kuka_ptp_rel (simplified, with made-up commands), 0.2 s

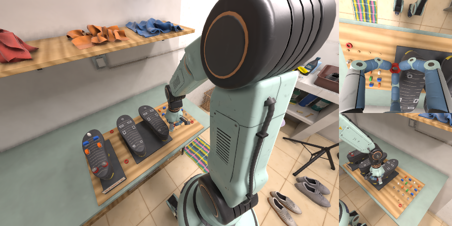R joints 15 7 129 3 37 -85, 332 -89 161, 0 0 -100, 37 93 0, 19, tips 0 -18 132, 15 8 132, -15 9 132. Torso joints 285. Base. Camera 34 163 714, 53 -40 -75, -60 -80 0

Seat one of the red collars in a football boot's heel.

PTP_REL {A1 -5.83, A2 -2.59, A3 -1.79, A4 -1.69, A5 3.83, A6 11.54}
GRIP(4.5)
